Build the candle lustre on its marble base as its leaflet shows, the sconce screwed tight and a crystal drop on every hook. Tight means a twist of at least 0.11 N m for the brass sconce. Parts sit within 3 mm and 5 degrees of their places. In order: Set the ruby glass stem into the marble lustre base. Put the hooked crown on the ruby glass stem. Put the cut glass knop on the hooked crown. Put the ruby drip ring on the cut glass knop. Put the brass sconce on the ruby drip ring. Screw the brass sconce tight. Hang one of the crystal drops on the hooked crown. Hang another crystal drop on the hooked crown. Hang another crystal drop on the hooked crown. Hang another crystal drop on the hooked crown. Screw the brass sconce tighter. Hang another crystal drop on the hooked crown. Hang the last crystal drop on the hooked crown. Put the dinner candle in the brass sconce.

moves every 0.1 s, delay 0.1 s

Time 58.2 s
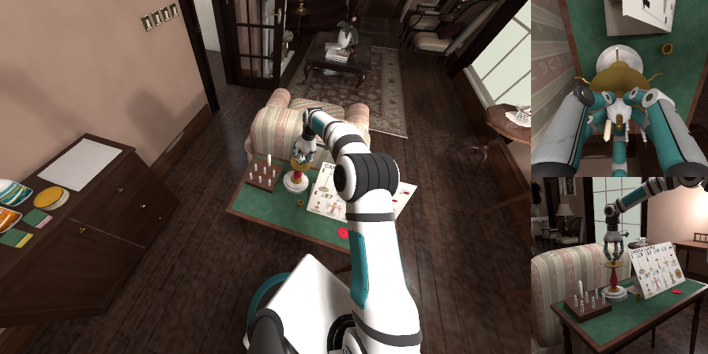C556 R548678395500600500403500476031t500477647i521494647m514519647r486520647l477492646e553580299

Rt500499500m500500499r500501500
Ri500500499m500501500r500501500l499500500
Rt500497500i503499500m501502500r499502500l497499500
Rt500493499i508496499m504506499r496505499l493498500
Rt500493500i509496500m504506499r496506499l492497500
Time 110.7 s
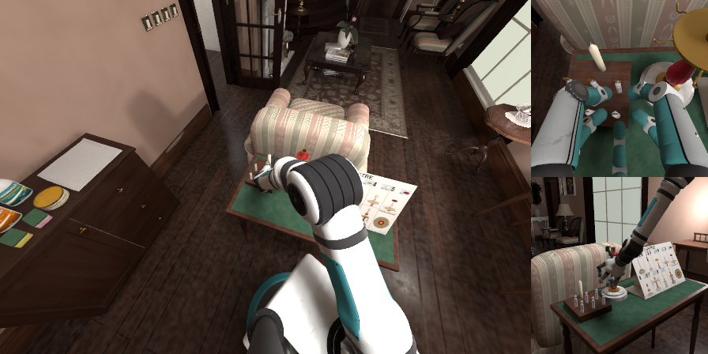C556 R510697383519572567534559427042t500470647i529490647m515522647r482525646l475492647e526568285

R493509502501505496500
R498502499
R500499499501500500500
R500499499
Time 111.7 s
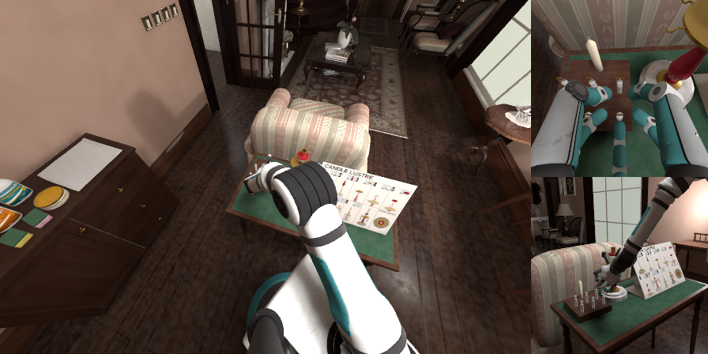C556 R507701385528569567533558426042t500470647i529490647m515522647r482525646l475492647e520576288

hold
R500500499
R500507499
R500516498
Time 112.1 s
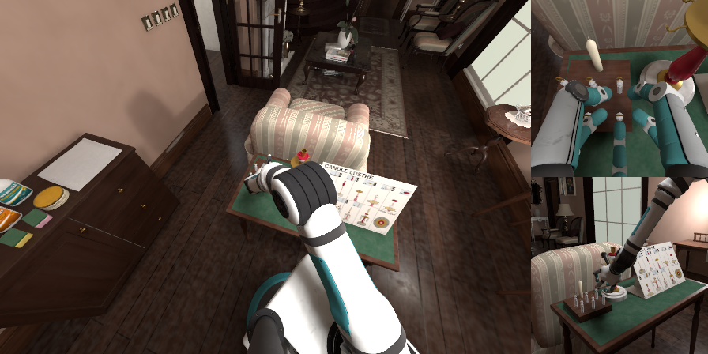C556 R507701385528569567533559426042t500470647i529490647m515522647r482525646l475492647e520577288

R501525499
R501530499
R500528499
R500523498
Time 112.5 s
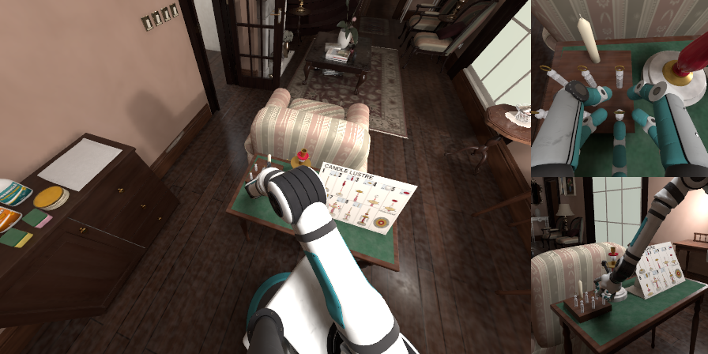C556 R507713385528569567533558426042t500470647i529490647m515522647r482525646l475492647e518584291

R500517498
R501513498
R501506499
hold
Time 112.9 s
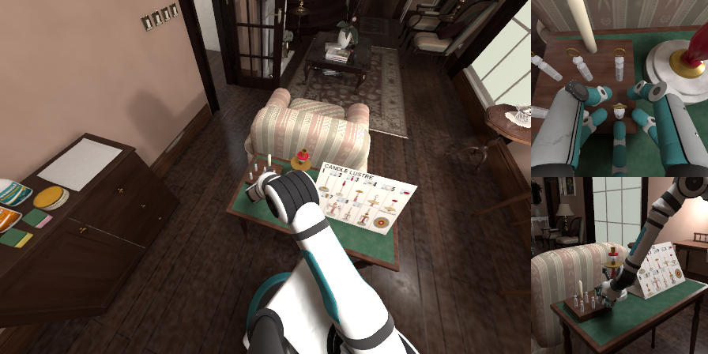C556 R507721385528569567533558426042t500470647i529490647m515522647r482525646l475492647e517591294

R500499499
hold
Rm496495501l506502501
hold
Rm496494500l506502500
Rm496494500l506502500
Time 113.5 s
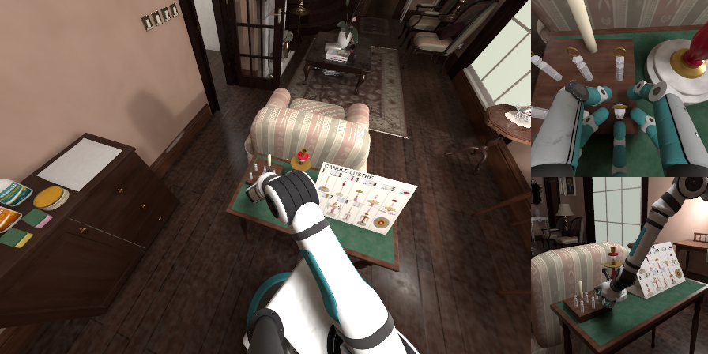C556 R507721385528569567533558426040t500470647i529490647m513519648r482525646l478493648e517591294

Rm496494500l507502500
Rm496494499l507502499
hold
Rl503501499
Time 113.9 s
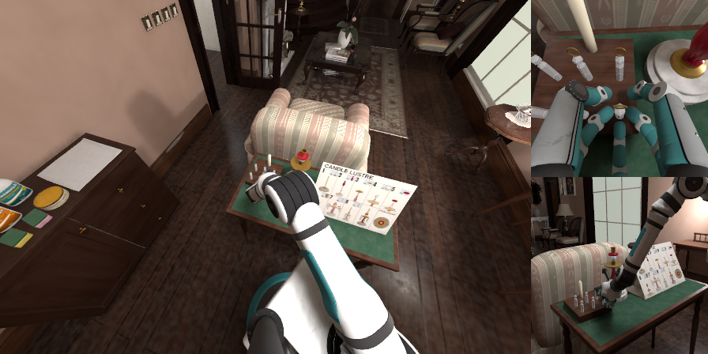C556 R507721385528569567533558426034t500470647i529490647m509512648r482525646l485495648e517591294

Rm498498499l503501499
Rm498497498l504502498
Rm497496498l506503497
Rm496495497l506503496
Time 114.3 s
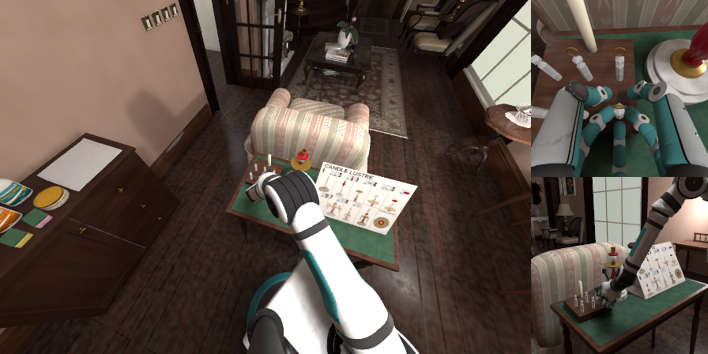C556 R507721385528569567533558426033t500470647i529490647m508511647r482525646l487496647e517591294

Rm495495497l507504496
R501497499m494494496l507504496
R501490499
R500481499
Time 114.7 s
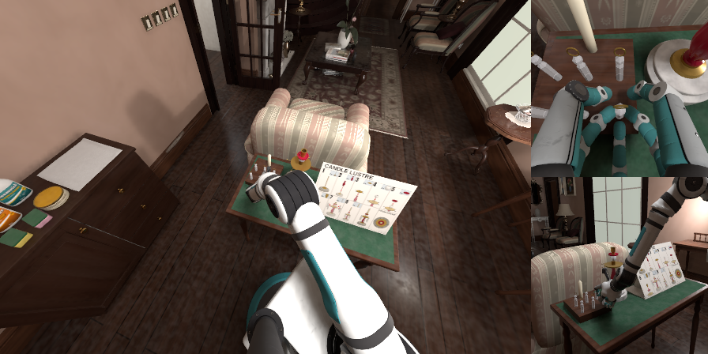C556 R507720385528569567533558426033t500470647i529490647m508510647r482525646l488496647e517591294

R500469499
R500460499
R500453499
R501451499
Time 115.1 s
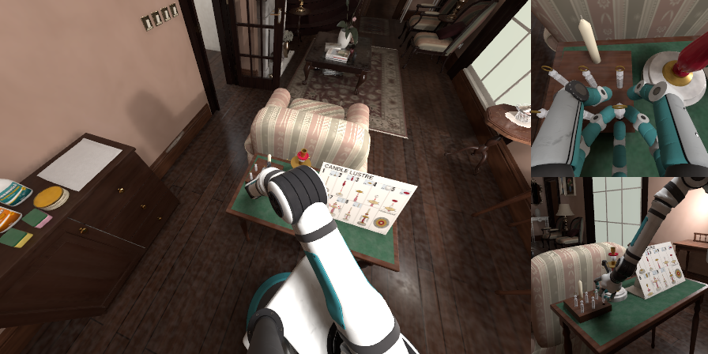C556 R507706385527569567533559426033t500470647i529490647m508510647r482525646l488496647e519578289

R501449499
R501449499
R500450499
R500454499
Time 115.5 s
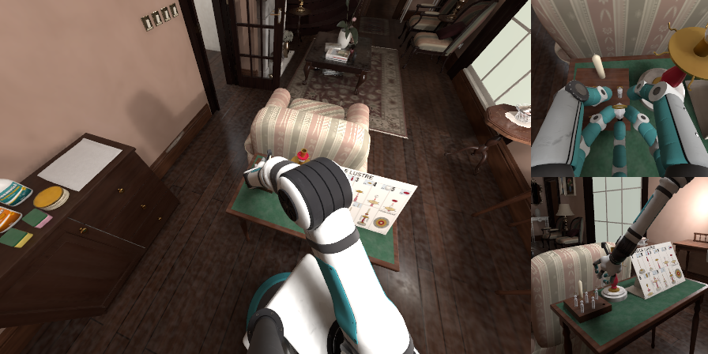C556 R507687385527569567533559426033t500470647i529490647m508510647r482525646l488496647e523567283

R500463499
R501474499
R501487499
hold
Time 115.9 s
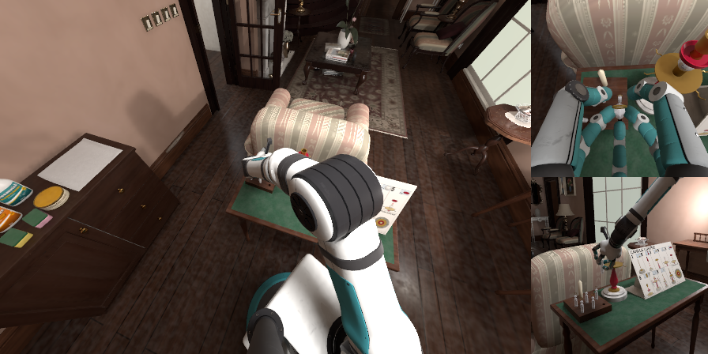C556 R507671385527569567533559426033t500470647i529490647m508510647r482525646l488496647e526558277

hold
hold
hold
B504505500
B511513500
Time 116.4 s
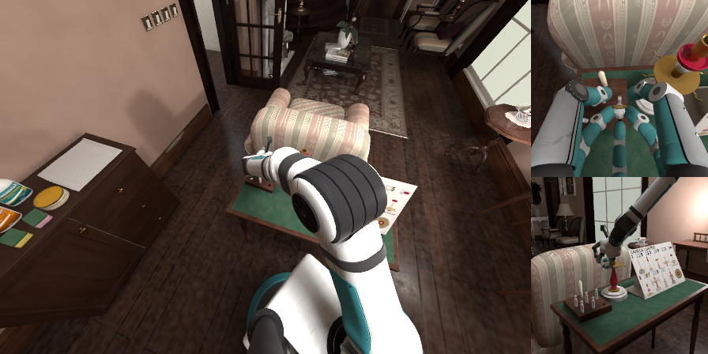C556 R507670385528569567533558426033t500470647i529490647m508510647r482525646l488496647e526558276

B520522500
B527531500
B533538500
B537543500
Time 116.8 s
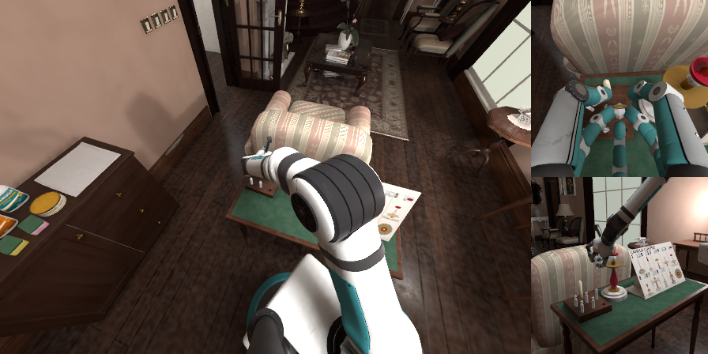C556 R507670386528569567533559426033t500470647i529490647m508510647r482525646l488496647e526558278

R501498499 B540547500
B542548500
B542548500
B540546499
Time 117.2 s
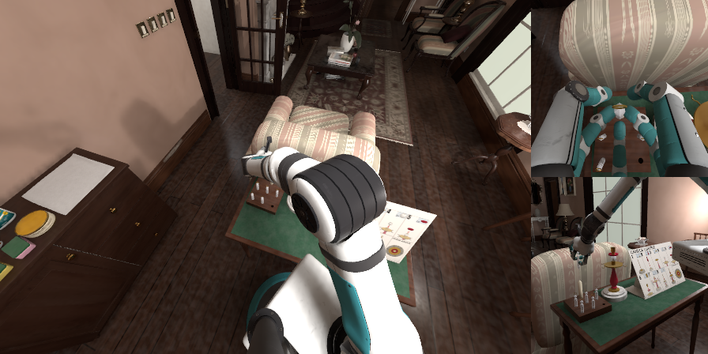C556 R507670385528569567533558426033t500470647i529490647m508510647r482525646l488496647e526558280

B536542499
B531536500
B525529500
B518521500
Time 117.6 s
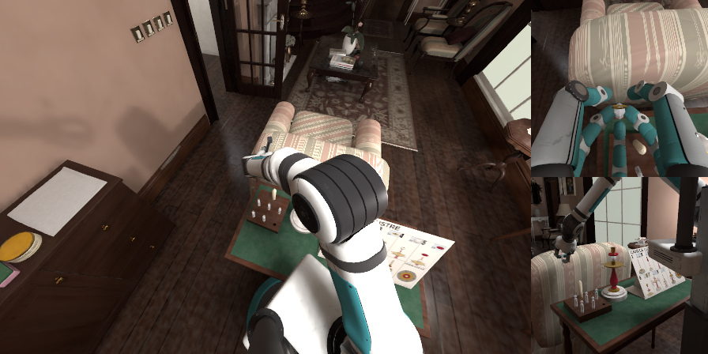C556 R507670384528569567533558426033t500470647i529490647m508510647r482525646l488496647e526558275

B510511500
hold
hold
hold
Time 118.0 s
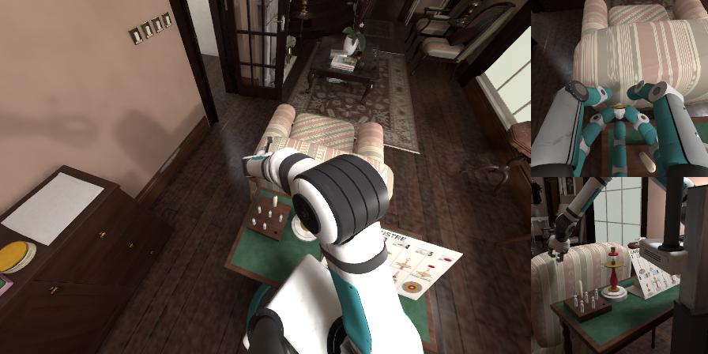C556 R507670384528569567533558426033t500470647i529490647m508510647r482525646l488496647e526557275

hold
hold
hold
hold
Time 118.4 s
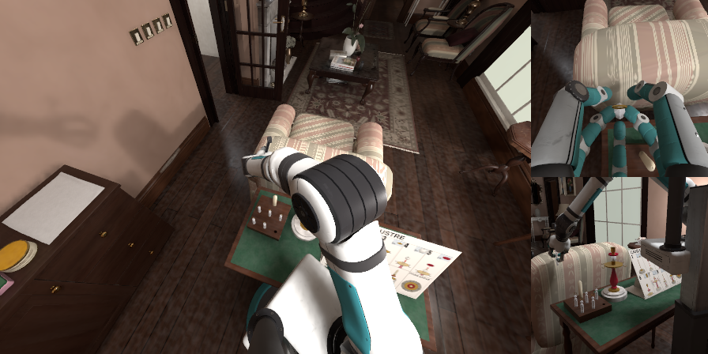C556 R507670385528569567533558426033t500470647i529490647m508510647r482525646l488496647e526558276

hold
R506508495497495499500
R512517491493489498500
R520519489492485497500
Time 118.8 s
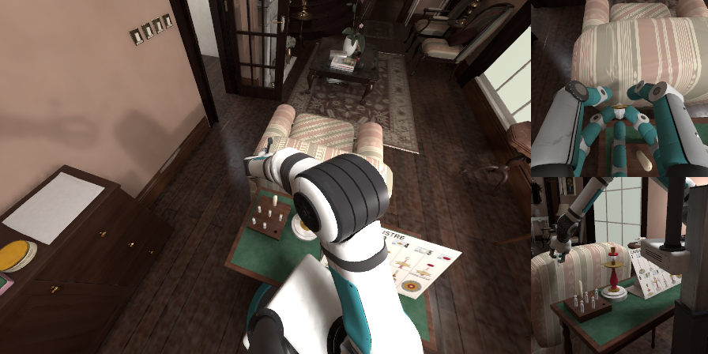C556 R509673384525571566537555426033t500470647i529490647m508510647r482525646l488496647e527558276

R526516488492484497500
R532513487492483497500
R535510486493482498500
R538507484493482498500
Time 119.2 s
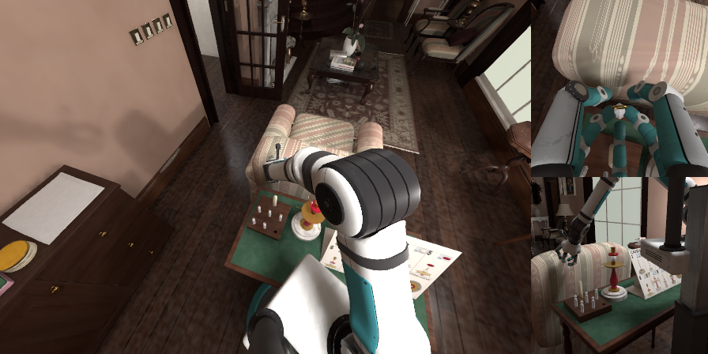C556 R520680379513578561558545432033t500470647i529490647m508510647r482525646l488496647e534555277

R541507483493482498500
R544505483494482499500
R546504481494482499500
R550502479494482499500
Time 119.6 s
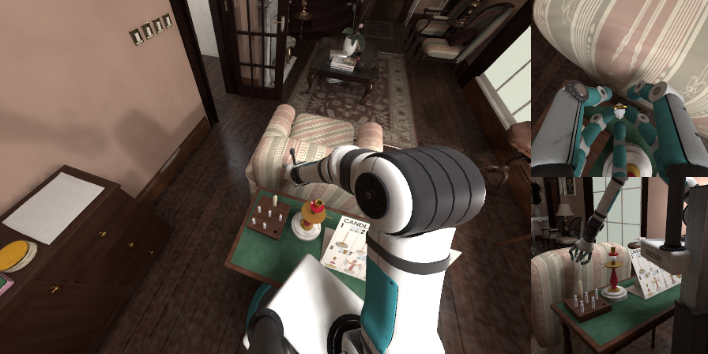C556 R537683372498583555576537446033t500470647i529490647m508510647r482525646l488496647e546551275

R552501479495482500500
R552500479496482501500
R549499479496482500500
R543499481497482500500
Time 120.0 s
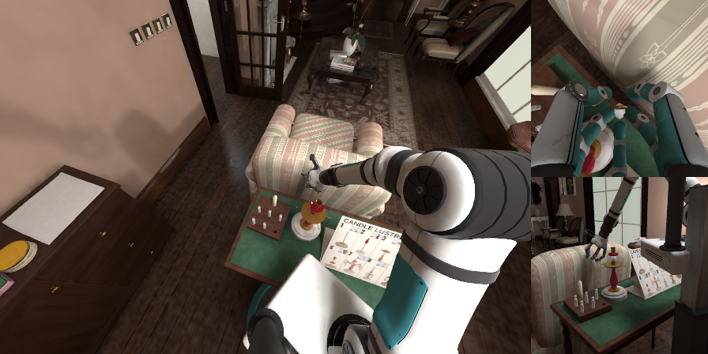C556 R559683364484587547588534467033t500470647i529490647m508510647r482525646l488496647e560548273

R536500484497481500500
R529501486497481499500
R524501488498481499500
R519502488498481499500
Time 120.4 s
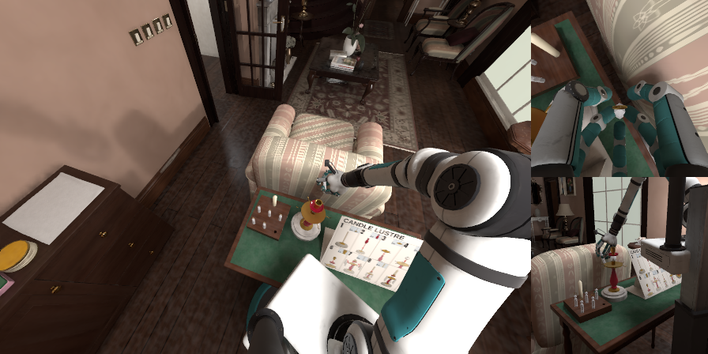C556 R573684357473589537594532492033t500470647i529490647m508510647r482525646l488496647e571549272

R516503489498481499500
R512503489498481500500
R509503489498481500500
R507503490498481500500
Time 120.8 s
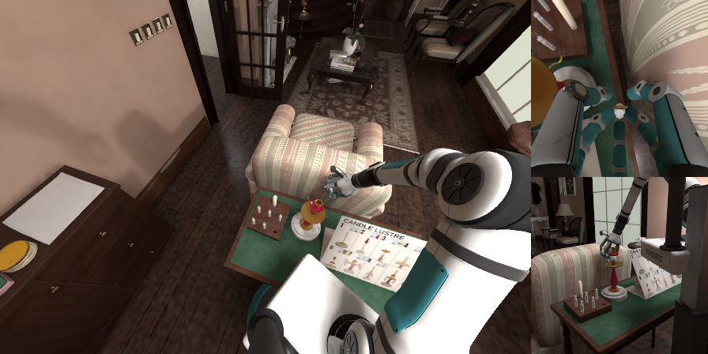C556 R579685352464590525593532518033t500470647i529490647m508510647r482525646l488496647e577552274

R504504491498481500500
R502504491498481500500
R501504491498481500500
R500504491498481501500
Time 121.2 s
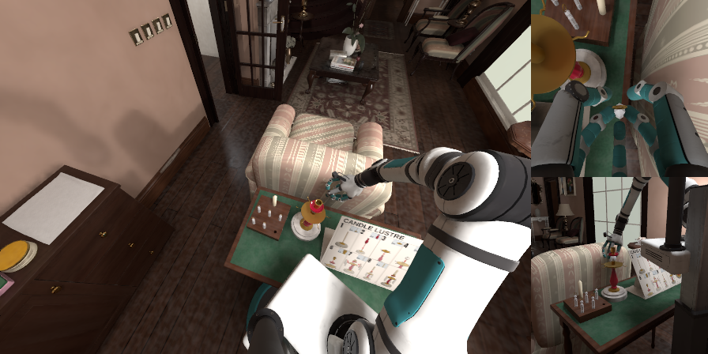C556 R581687348459590511584533543033t500470647i529490647m508510647r482525646l488496647e580555277

R499505492498481501500
R498505493499481501500
R497504493499480501500
R496504494499480501500
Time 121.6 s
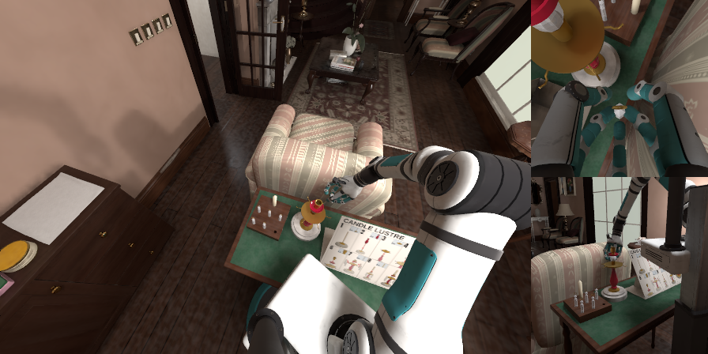C556 R580690345456590497567535565033t500470647i529490647m508510647r482525646l488496647e581560281

R494505495498481502500
R494505496498481502500
R494506497499481502500
R493505498499481502500
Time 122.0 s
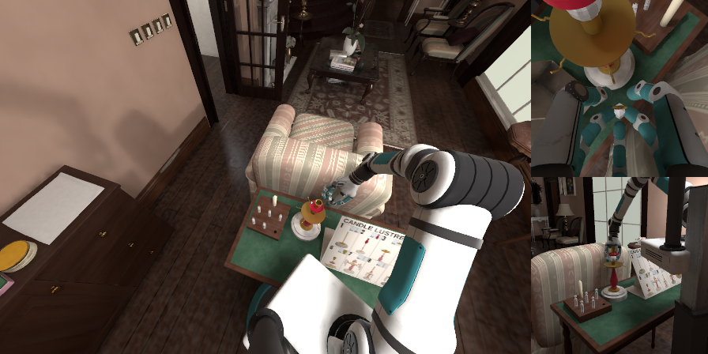C556 R578692343457588481545538581033t500470647i529490647m508510647r482525646l488496647e580565285

R492505498499481502500
R492506499499483502500
R493505501500485502500
R496502500500491501500
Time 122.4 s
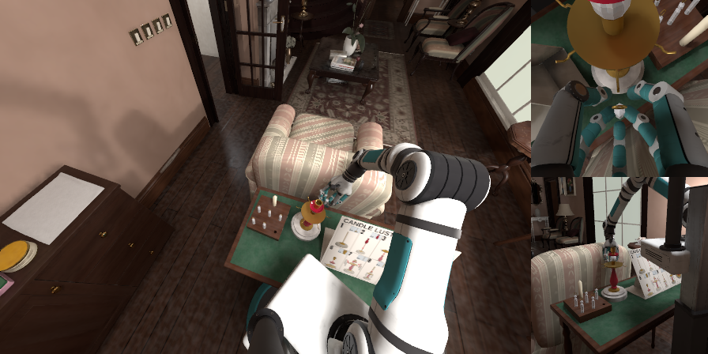C556 R575695343461587469520541589033t500470647i529490647m508510647r482525646l488496647e578570290

R498500499500497501500
hold
hold
R500499497500503500500
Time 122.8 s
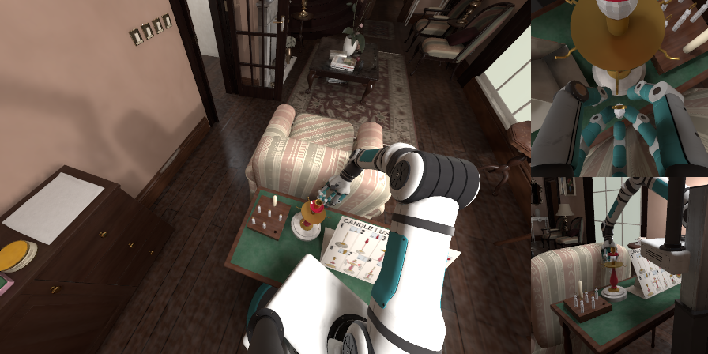C556 R574696343462586467514541590033t500470647i529490647m508510647r482525646l488496647e577572292

R500499496500505500500
R501499495500506500500
R500499495501506500500
R498500495
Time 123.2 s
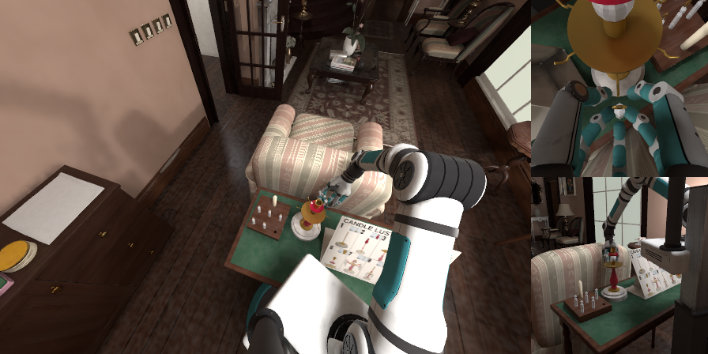C556 R574696342459586469521541589033t500470647i529490647m508510647r482525646l488496647e578571291

R496501495
R495502495
R496502495
R497503496
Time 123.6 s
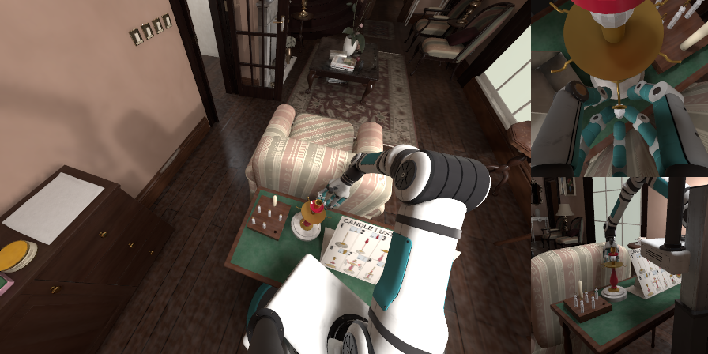C556 R572697340459586471523541589033t500470647i529490647m508510647r482525646l488496647e578570290

R498505497
R498505497
R498503497
hold
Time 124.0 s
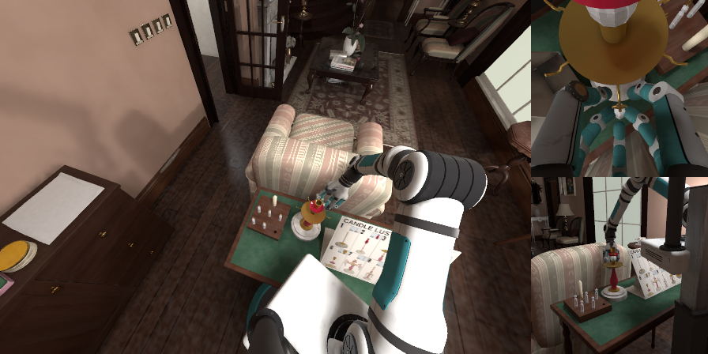C556 R571699339459586471523541589033t500470647i529490647m508510647r482525646l488496647e577570291

hold
hold
Rm504505500l494498500
hold
Rm504505500l494498500
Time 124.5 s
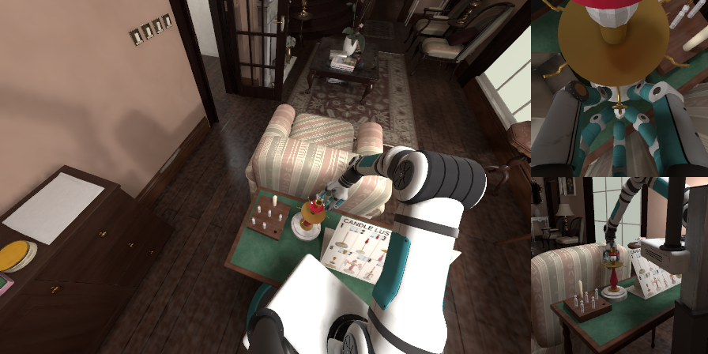C556 R571700339459586471523541589033t500470647i529490647m508510647r482525646l488496647e577570291

Rm504506500l493498500
hold
Rm501503500l497499500
hold
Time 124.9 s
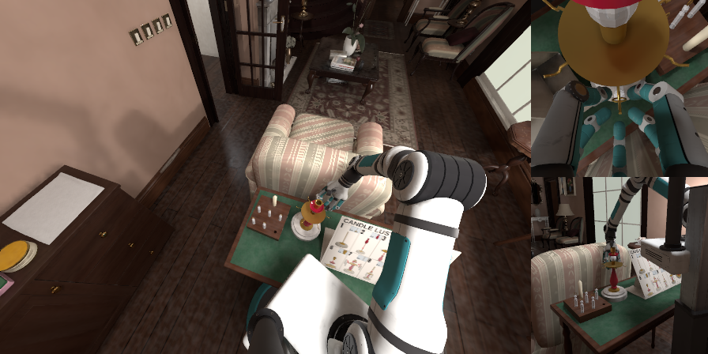C556 R571699339459586471523541589039t500470647i529490647m513517647r482525646l480493646e577570291

hold
hold
hold
hold
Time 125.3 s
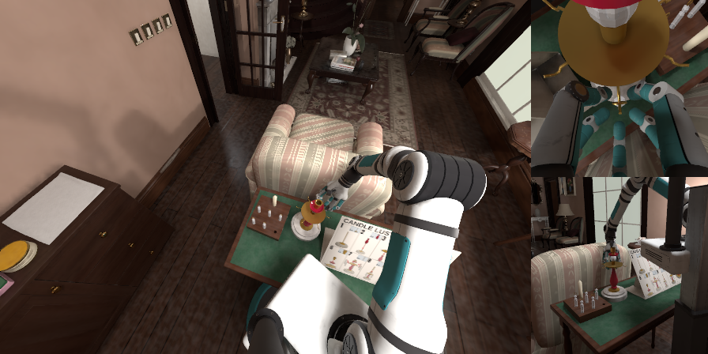C556 R571699339459586471523541589039t500470647i529490647m513518647r482525646l479493646e577570291

hold
hold
hold
hold
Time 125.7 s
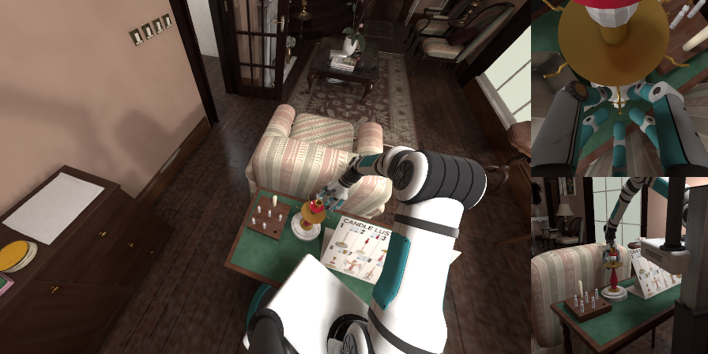C556 R571699339459586471523541589039t500470647i529490647m513518647r482525646l479493646e577570291

hold
hold
hold
hold
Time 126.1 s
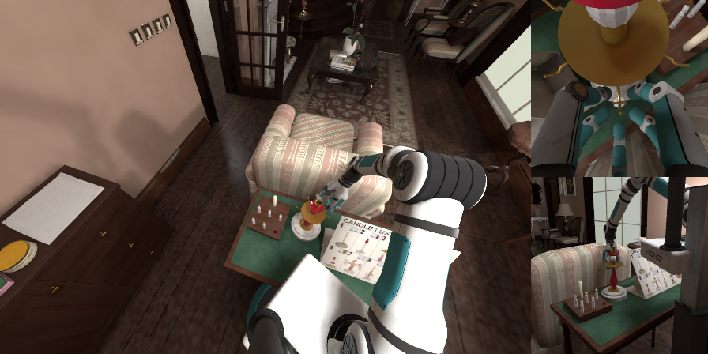C556 R571699339459586471523541589039t500470647i529490647m513518647r482525646l479493646e577570291

hold
hold
R507497503500501500500
R514494508
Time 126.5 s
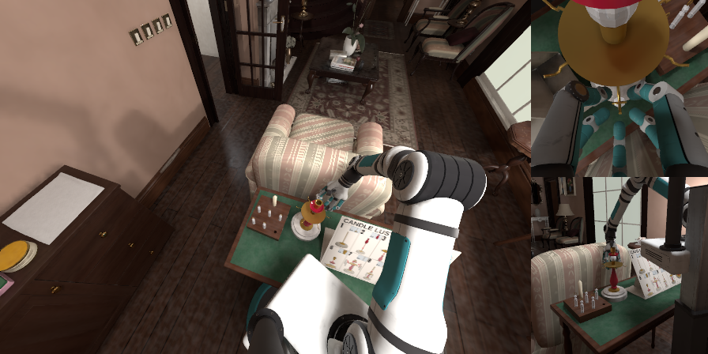C556 R571699339459586471523541589039t500470647i529490647m513518647r482525646l479493646e577570291

R514484508
R509475505500502499500
R508475505500507499500
R509480506500513498500
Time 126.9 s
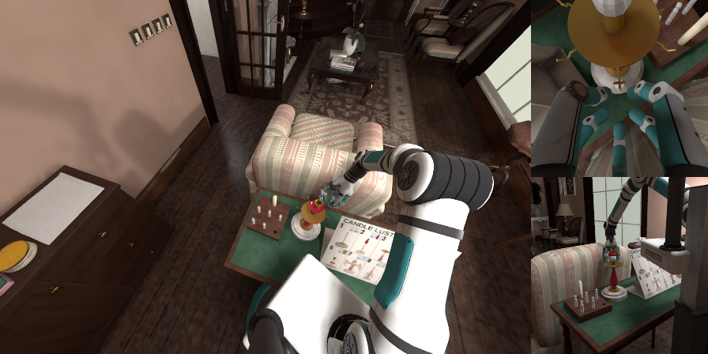C556 R576693343459587472525541588039t500470647i529490647m513518647r482525646l479493646e579569289

R509485507500517498500
R506489507500519499500
R501490507500519499500
R498490507500519499500
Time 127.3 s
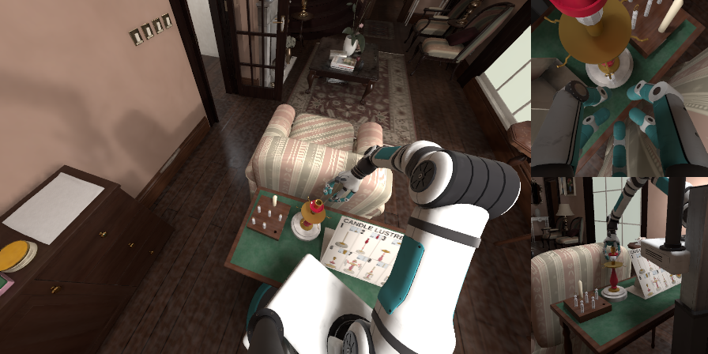C556 R579686347455588483548540578039t500470647i529490647m513518647r482525646l479493646e580564285

R495491507501519499500
R492491506501518500500
R488491505501518500500
R484491505501519501500
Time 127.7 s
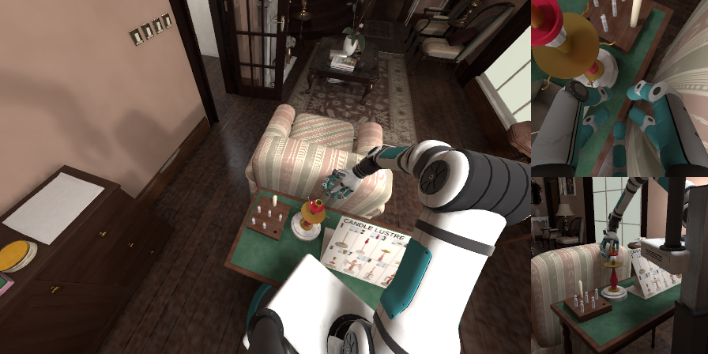C556 R577683350453588495566539564039t500470647i529490647m513518647r482525646l479493646e580560282

R481492504501519501500
R479493504501518501500
R477493503501518501500
R475493502501518501500
